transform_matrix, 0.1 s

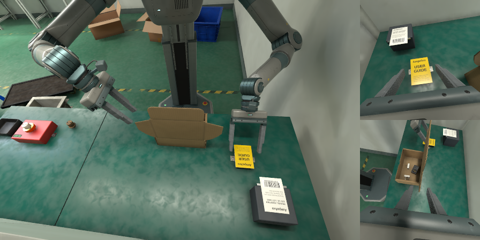R 632 -159 1042, 6 46 -88, 100 -9 1, 46. L 695 293 859, 68 -7 -73, -10 -100 0, 104. Base. Camera 1003 78 1521, -58 -8 -81, -2 100 -8
right matrix: 0.076 0.996 0.056 0.632 0.881 -0.093 0.463 -0.159 0.466 0.014 -0.885 1.042; gripper: 0.046
left matrix: 0.729 -0.099 0.677 0.695 -0.072 -0.995 -0.067 0.293 0.681 0.000 -0.733 0.859; gripper: 0.104
base: 0.000 0.000 0.000

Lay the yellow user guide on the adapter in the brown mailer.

right matrix: 0.075 0.996 0.056 0.631 0.881 -0.093 0.464 -0.158 0.468 0.014 -0.884 1.042
left matrix: 0.728 -0.099 0.679 0.708 -0.072 -0.995 -0.067 0.291 0.682 0.000 -0.731 0.837
